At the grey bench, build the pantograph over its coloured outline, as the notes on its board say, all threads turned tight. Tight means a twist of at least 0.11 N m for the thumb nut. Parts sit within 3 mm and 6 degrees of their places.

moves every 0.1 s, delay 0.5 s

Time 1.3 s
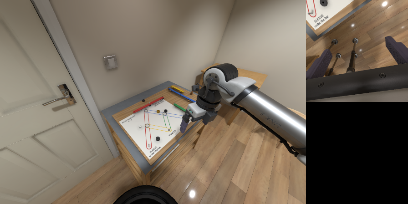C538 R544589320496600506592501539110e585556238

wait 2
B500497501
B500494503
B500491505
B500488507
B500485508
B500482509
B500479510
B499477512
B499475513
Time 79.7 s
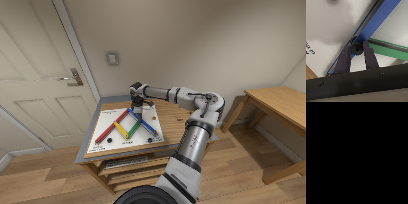C538 R476632371500600501498501400025e548560317

hold
hold
hold
hold
R500499500500486500500
R500499500500463500500e504510500
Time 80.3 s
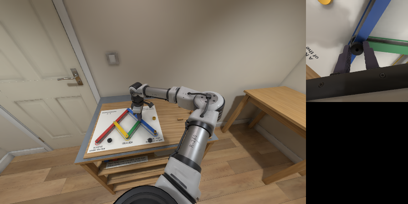C538 R476632371500600501492501400025e548559317

R500500500500446500500
R500501499500441500500
R499500500500440500500
R500500500500440500500
R500500500500440500500
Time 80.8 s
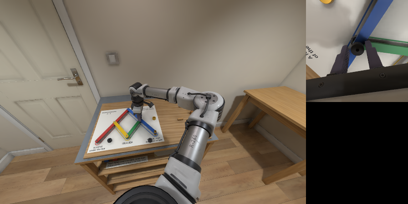C538 R476632372500600501499501400033e548560317

R500500500500440499500
R500500500500440499500
R500500500499440500500
R500500500499440500500
R500500500500440500500
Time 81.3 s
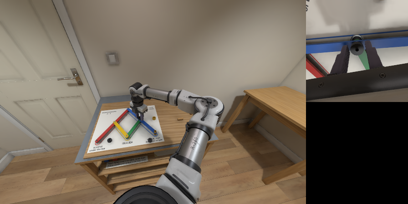C538 R476632372500600501586501448033e550565318

R500500500500440500500
R500500500500440500500e502509500
R500500500500439500500
R500500500500439500500
R500500500500440499500
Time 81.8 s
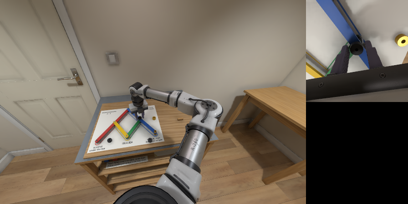C538 R476632371500600501585499552033e550568318

R500500500500440499500
R500500500499440500500
R500500500499440500500
R500501500500440500500
R499500500500440500500
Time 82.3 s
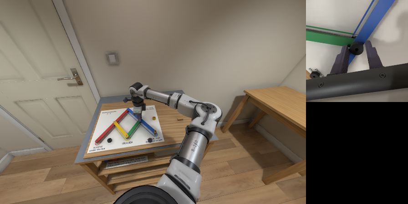C538 R476632371500600502492498600033e551572318

R500500500500453499486
R500500500500476499500
hold
hold
hold
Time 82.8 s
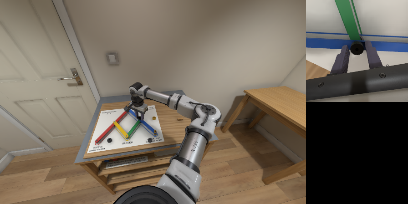C538 R476632371500600501408499539033e551574318

hold
R500500500500513500500e499503501
R500500500500536501493
R500500500500554501504
R500500500500559500500
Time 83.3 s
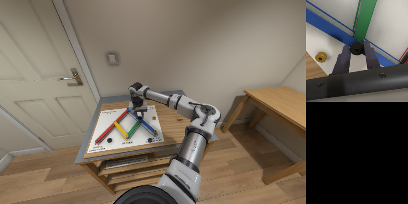C538 R476632371500600502400500497026e551574318

R500501500500560500500
R500501500501560500500
R500501500501560500500
R500501500500560500500
R500501500500561500500
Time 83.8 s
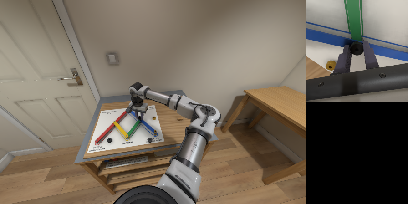C538 R476632371500600501409499540025e551575318

R500501500501561500500
R500501500501560500500e501498499
R500501500501560500500
R500501500501560500500
R500501500501560500500
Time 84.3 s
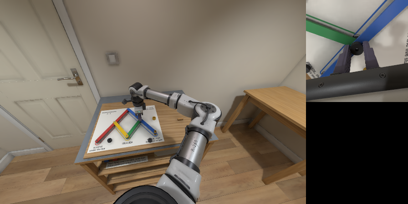C538 R476632371500600501493499600025e550572318

R500501500500560500500
R500501500500560500500
R500501500500560500500
R500501500500560500500
R500501500500561500500
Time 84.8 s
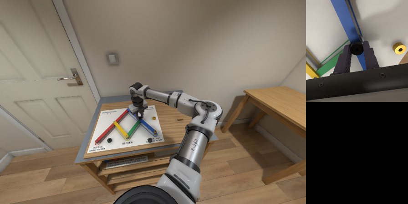C538 R476632371500600501586499551025e550569318

R500501500500561500500e498494500
R501501500500560500500
R501501500500560500500
R500501500500547499500
R500501500500524499500
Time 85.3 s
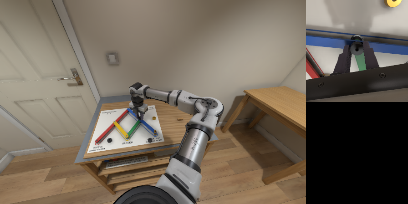C538 R476632371500600501585501447025e550565318

hold
hold
R500501501501500500510
R500501501501500500508
hold
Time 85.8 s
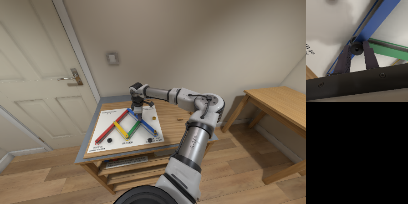C538 R476632371500600501498501400025e549561317

R500500500500499500500
R500499500500495500500
R500499500500476500500
R500500500500454500500
R500500500500442500500
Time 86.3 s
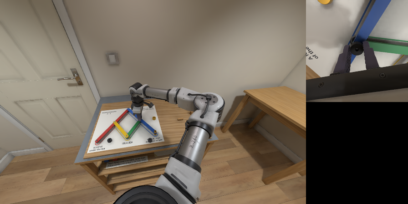C538 R476632372500600501492501400029e549561317

R500500500500440500500e503513501
R500500500500440500500
R500500500500440499500
R500499500500440499500
R499500500500440500500
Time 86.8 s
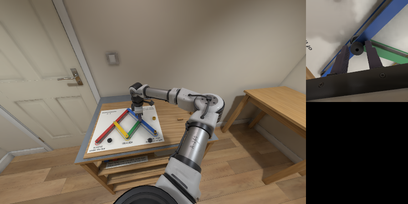C538 R476632371500600501526501403033e549562317

R500500500499440500500
R500500500500440500500
R500500500500440500500
R500500500500439500500
R500500500500439500500
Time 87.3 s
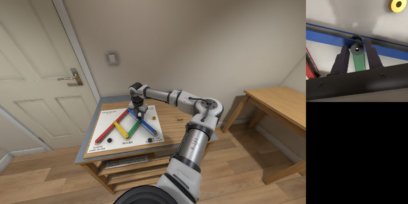C538 R476632371500600501598500479033e550567318

R500501500500440500500
R500500500500440499500
R500500500500440499500e500508501
R500500500499440500500
R500500500499440500500
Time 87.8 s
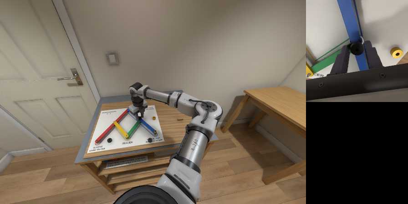C538 R476632371500600501563499577033e550570318

R500500500500440500500
R500500500500440500500
R500500500500440499500
R500500500500444499486
R500500500500464500500
